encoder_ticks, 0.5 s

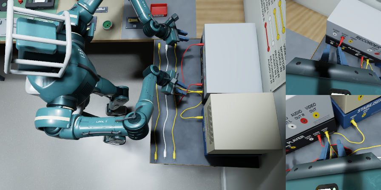R joints 97 3 -117 92 -134 79 118, 549 6 95, 74 -17 -65, -23 -97 -1, 23. L joints 114 51 -124 118 42 -66 -83, 553 256 181, 75 18 -63, 24 -97 1, 22. Torso joints 414. Base. Camera 482 -385 1239, -11 30 -95, 99 4 -10
3147,2077,713,3097,528,2951,3386,23,3344,2628,640,3392,2526,1296,1107,22,414,0,0,2048

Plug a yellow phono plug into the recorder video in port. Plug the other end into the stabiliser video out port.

3130,2176,721,3122,628,3153,3566,23,3270,2454,677,3307,2651,994,1417,22,414,0,0,2048
